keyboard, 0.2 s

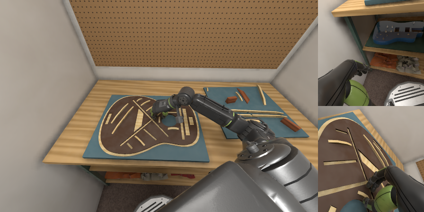R 0 517 418, -3 98 21, -99 -6 11, 20, tips 15 30 124, 24 67 126, 6 63 125, -10 41 64, -22 40 58. L -254 660 -76, 37 92 11, 59 -14 -80, 96, tips 15 12 123, 21 -106 124, 4 -106 125, -13 -107 122, -28 -104 102. Base. Head -29 46. Camera 1433, 0 72 70, 100 0 0

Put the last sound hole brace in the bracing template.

R> r1 x2 index 0 -1 0 ring 0 -1 1
